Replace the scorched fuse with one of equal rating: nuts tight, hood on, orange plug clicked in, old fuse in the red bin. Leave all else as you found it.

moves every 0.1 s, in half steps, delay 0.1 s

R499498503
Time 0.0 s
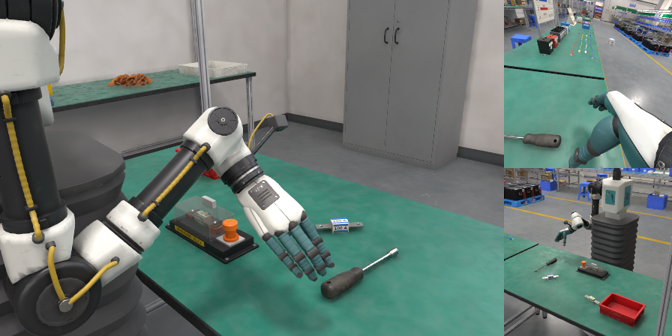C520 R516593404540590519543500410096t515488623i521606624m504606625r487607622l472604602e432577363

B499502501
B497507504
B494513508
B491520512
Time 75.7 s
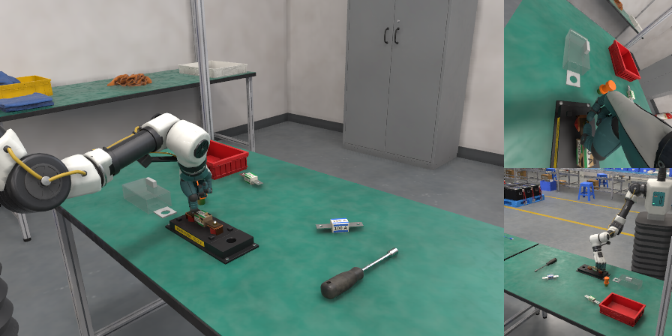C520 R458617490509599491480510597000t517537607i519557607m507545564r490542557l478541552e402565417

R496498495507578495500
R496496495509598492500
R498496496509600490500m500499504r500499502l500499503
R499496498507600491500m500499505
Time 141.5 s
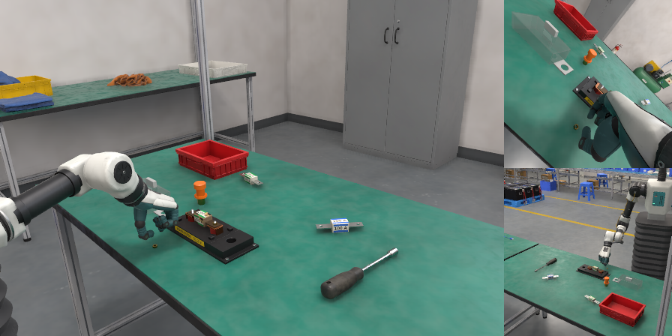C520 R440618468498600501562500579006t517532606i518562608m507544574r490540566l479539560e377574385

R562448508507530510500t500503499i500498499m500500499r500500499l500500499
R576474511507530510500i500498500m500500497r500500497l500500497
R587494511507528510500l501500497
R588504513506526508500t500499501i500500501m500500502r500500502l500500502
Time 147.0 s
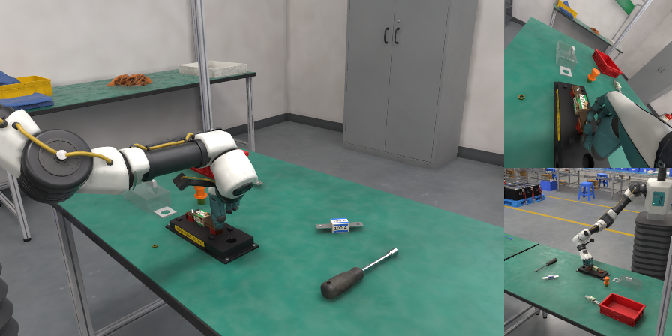C520 R473618473487598514489485598000t517536605i519558608m507545565r490542558l478541553e418554403

R496494495491574508500t500499500
R496494500491574510500t500501500
R498494501491574510500t500501500
R498494501491576508500
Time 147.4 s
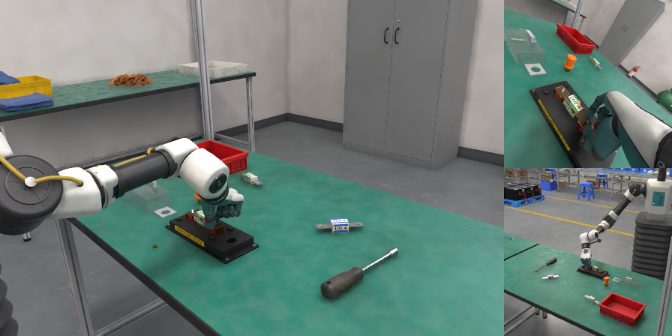C520 R472618472487598513541493591003t517535605i520561608m507545565r490542558l477541553e409561392

R497494499491576508500
R496496500489580509500t500499501m500499504r500499504l501500502
R496498500488590512500t500498501i499500500m500499506l500500503
R496498502486600513500t500503501i499495499m499499508r500499507l501498506
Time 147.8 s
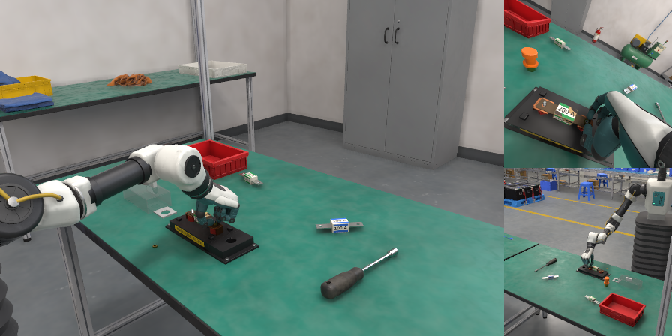C520 R472618472487598514584504554002t517536605i520560608m507544566r490541559l478541553e400567396

R496498502486604513500i499495500
R496498502486600513500i500497500m500500503
R496498502490564507500t500498500
R498498501496514502500t501503497i501496497m500500499r500500499l501500499
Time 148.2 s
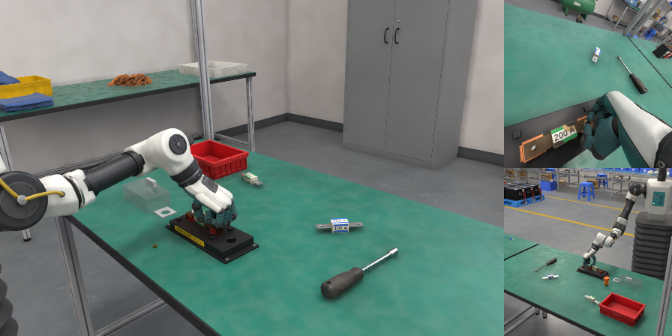C520 R472618472487598515597516481000t517537607i518557608m506543574r490540566l478539559e394570414

R499500498502458495500t502508494i502492495m500500497r500500497l501500498
R500498500508416488500t501508495l501500497
R500498500512400486500t501509496i501491496m500500497r500500497
R498498501513400486500i501490495m500500497r500500497l501500497
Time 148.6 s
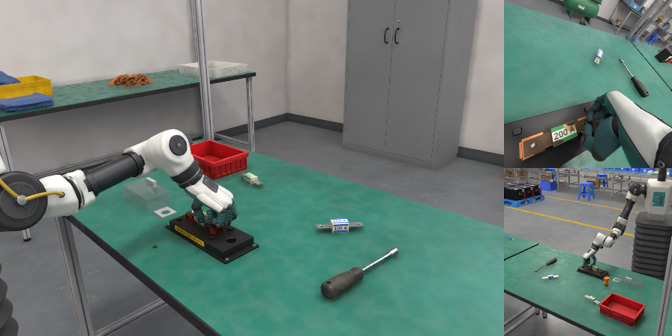C520 R472618472487598513599512504000t517536606i520557607m506543571r490540563l479539557e394570408

R498498501512408488500t501510495m500500497
R498498501512416488500t502511494i502489493m500500497r500500497l500501498
R496498502511422489500
R496500502509424490500i503488492m500500497r500501497l500501498
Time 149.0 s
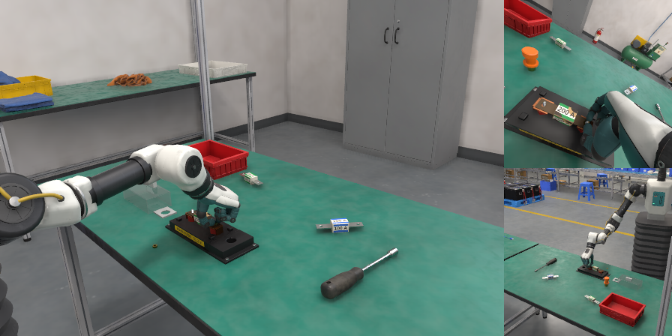C520 R472618472487598514574500567000t517537606i519557608m506543568r490540560l479539554e402566394

R496500502509426492500
R496500502509426492500
R496500502511426491500m500501498r500501498l500501499
R496500502511424491500
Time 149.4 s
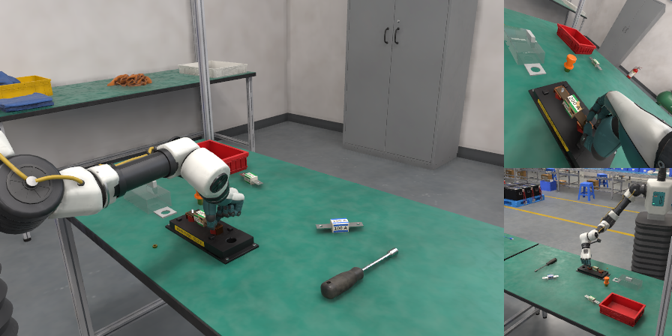C520 R473618473487598513527491596000t517537605i518558608m506543565r490541558l479540552e412559394

R494500502509432492500t501507497i502491495r500501499
R494500501507460495500t500502499i500497499m500499501r500500501l500499500
R493500499502494499500t500499500i500501500r500499501l500499501
R494500496493534505500t500498500i500502500
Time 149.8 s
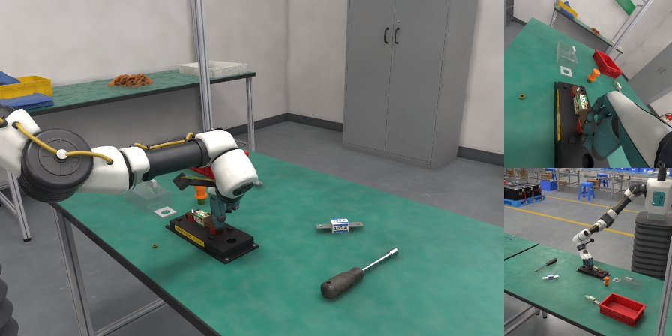C520 R473618473488598514482484597000t517537605i519557608m506544564r490542557l478541552e419553405

R496500495491562508500
R496496495491574510500
R497494497491574510500
R497494499491572508500
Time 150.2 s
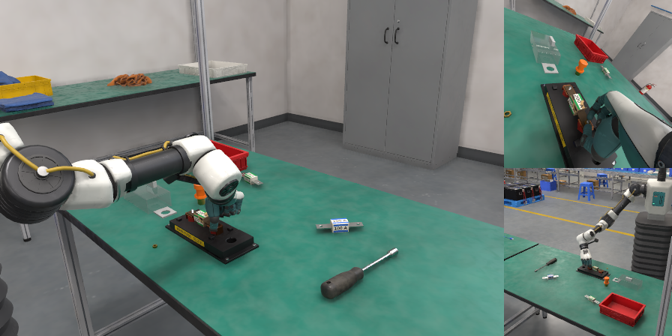C520 R473618472487598513520490597001t517535605i518560608m506543564r490541558l478540552e413558395

R496496502491574508500i499500500
R496496502491576510500
R496496500491578510500m500500502r500500502l501500501
R497496499489582509500t500499501m500500506r500498503l500500503
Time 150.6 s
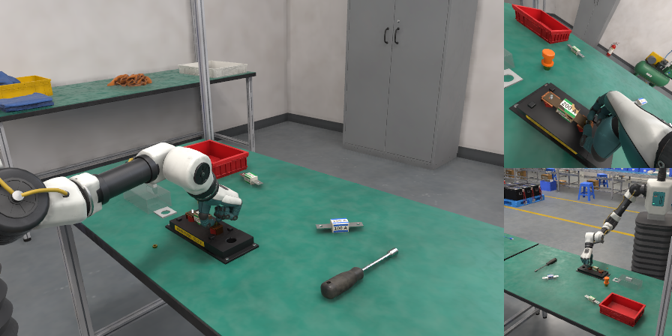C520 R472618472487598514570499572002t517535605i518560608m506543564r490541558l478540552e403565393

R496498500486594513500m500500506r500500505l500499503
R496500502486602513500t500504501i500495500m500500507r500500507l500499506
R496500502484606513500i501495500
R494498502486586513500i501494499
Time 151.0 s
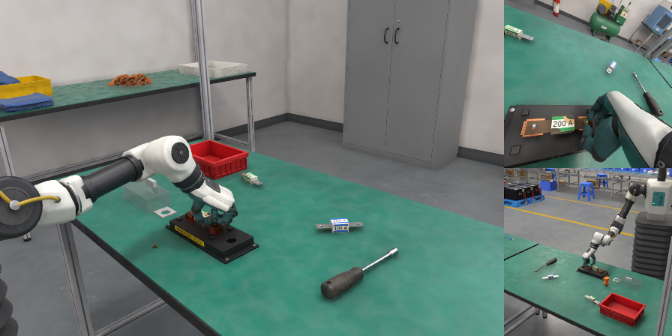C520 R472618472487598515599511511001t517535606i518559608m506543571r490540563l478539556e395570405

R494498502492546506500t501500499i500498499
R496498502t502505496i501494496m500501499r500500498l501500499
Rt502509494i502490494m500500497r500500497l501500497
Rt502512493i502489493m500500497
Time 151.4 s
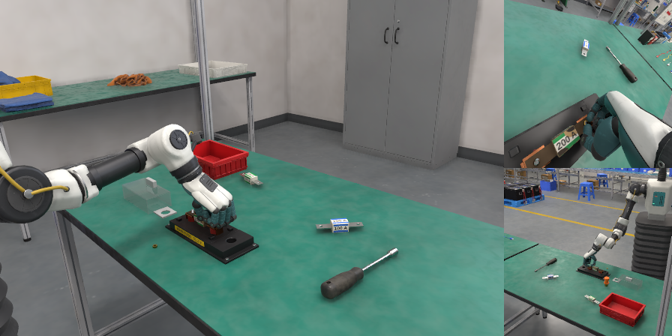C520 R472618472488598514594516471000t517536606i519556608m507543573r490540566l479539559e394570417

Ri502488493m500500497r500500497l501500497
R496496502500494500500t502513493m500500497r500500497
R498498501505458496500m500500497l501500498
R501498502511418489500i497488493m500500497r500500497l500500498
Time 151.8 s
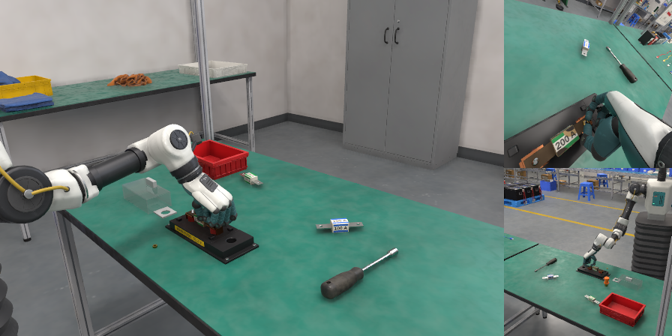C520 R472618471488598514595516473000t517536606i524556608m507543569r491540562l479539556e394570417

R501498502513400486500
R498500501513398486500t504512493m500500497r499500497l500500498
R498500501512406488500
R498500501511418489500
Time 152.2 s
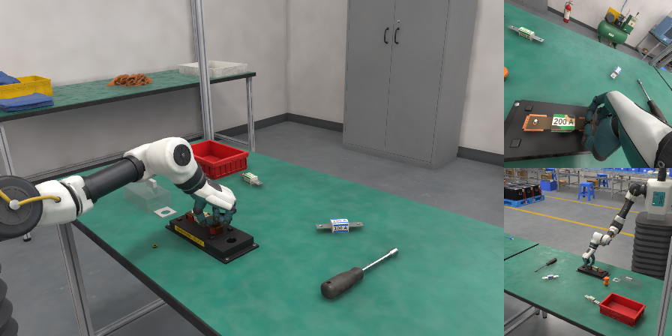C520 R472618472488598514592506540000t516537606i521557608m507544566r491540559l479539553e398569400

R496500502511422489500t505512493m500501498r500501499l500501499
R496502502511422489500
R496502500511424491500
R496502500509426492500i500487492m500501499r500501499l500501499
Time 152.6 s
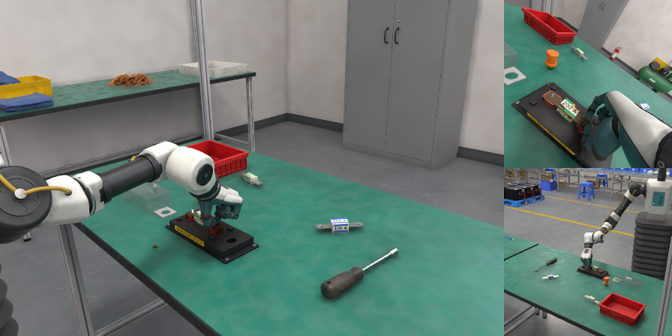C520 R473618473488598513553495584000t516537606i521557609m507544563r490540557l479540552e407562392

R496502500509426490500
R496502500509424490500
R494502501509430492500t504509495i500489493r500501500l500501500
R494502501507456495500t501503498i499496498l500500501
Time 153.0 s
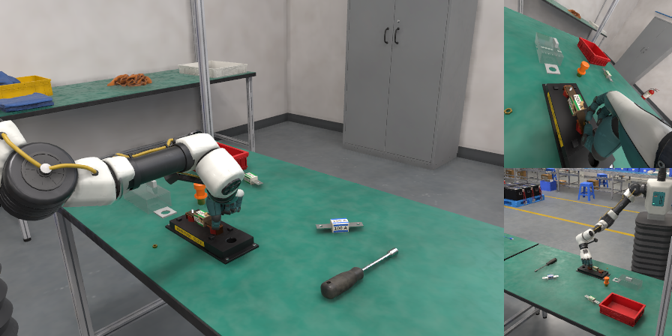C520 R473617473488598513501487599000t516537606i521557609m507545562r490541557l478541551e416556400

R493502499499490498500t499499500i500501500r500499500
R494502496494528502500t499497500i500504500r500499500l500499500
R495502493491560508500
R495500493489574511500t500499500i501503501
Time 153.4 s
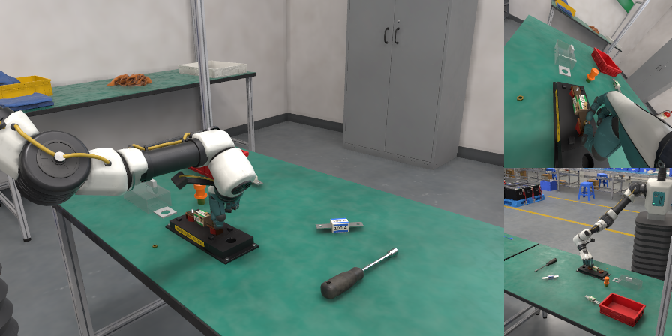C520 R473618473488598513491486599000t516536606i520557608m507545562r490541557l478541552e418555402

R495496498491576508500
R496494500492574508500
R497494499492572508500
R497496499491576508500i499501500m500500501r500500501
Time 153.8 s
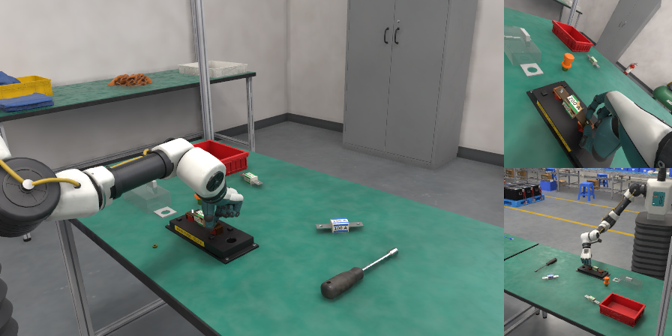C520 R472618472488598513545494589003t516535606i521560609m507545562r490541557l478540551e408561392

R496496500491578508500m500499504r500500503l501500502
R496498500489582511500t501499500i498500499m500498507r500499504l501499505
R497500499488592512500t501499501m500498508r500500506
R498500501486602513500t501504501i498494499m500500508r500500507l500499506
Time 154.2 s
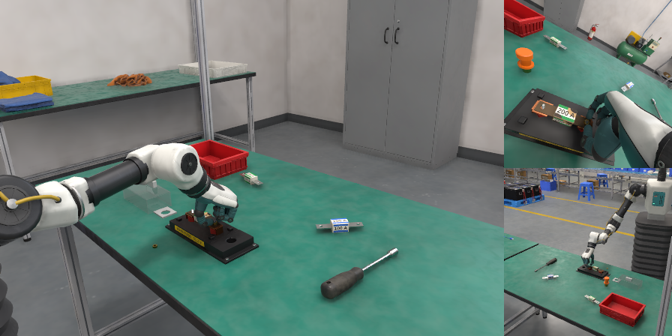C520 R472618472487598514587504549003t516535606i520561609m507544566r490540559l478540554e399568397

R496498502484606513500i499495500
R494498502486590513500i500495500
R496498502492548506500t501499499i500499499
R498498501497496499500t501504496i501495496m500500498r500500498l501500499
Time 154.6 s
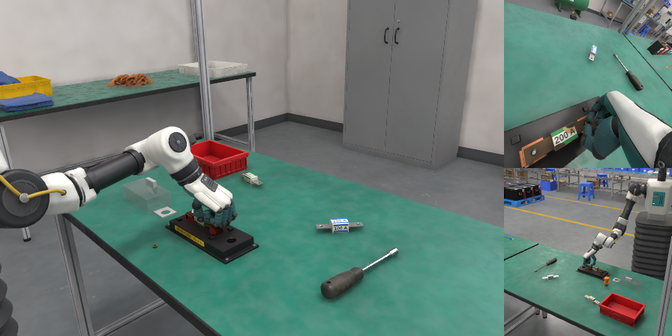C520 R472618472488598514596515478000t517537607i518557609m507544574r491540566l478539559e394570415

R499500498506444493500t502509494i502490494m500500497r500500497l501500497
R499498498511408489500t502511494i503489494m500500497
R499498498512396486500i502489494m500500497r500500497l501500497
R498498501513400486500t501512494i500488493m500500497r500500497
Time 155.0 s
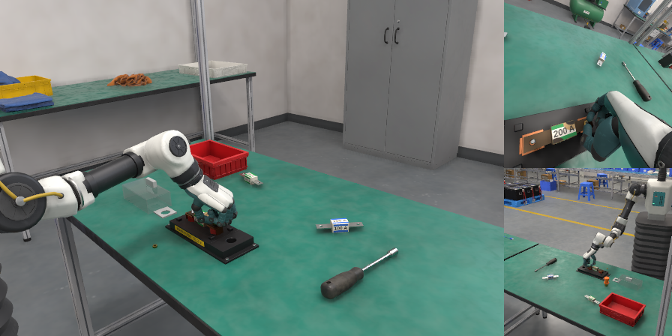C520 R472618472488598513599511510000t518536606i521557608m507544571r491540564l479539557e395570407

R497498503512408488500t502511494m500500497l500500498
R498500501511418489500m500500497r499500497l500500498
R498500501509422490500
R496500502509426492500m500500497r500501497l500501498
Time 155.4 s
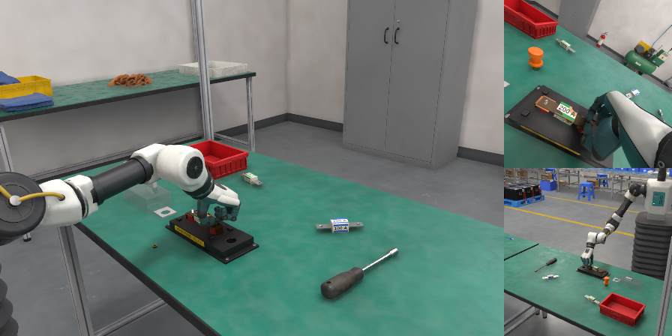C520 R473618472488598513570499572000t517537606i520557608m507544568r490540560l479539555e403565394

R496502500509426492500
R496502500509426492500m500500497r500501498l500501498
R496502500508424492500
R496502500509424490500
